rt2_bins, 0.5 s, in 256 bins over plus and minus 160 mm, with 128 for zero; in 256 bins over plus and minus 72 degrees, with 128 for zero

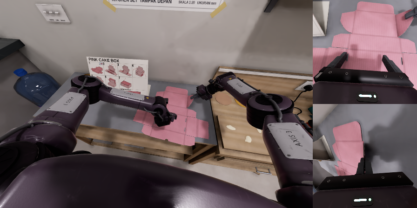R 667 -141 41, 2 59 -81, -3 -81 -59, 2. L 492 31 42, 62 -3 -78, -4 -100 0, 110. Base. Head 13 54. Camera 128 16 656, 57 13 -82, 22 -98 0

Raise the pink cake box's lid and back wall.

0 128 128 128 128 128 128 255 73 116 111 127 118 129 0 128 128 128 128 128
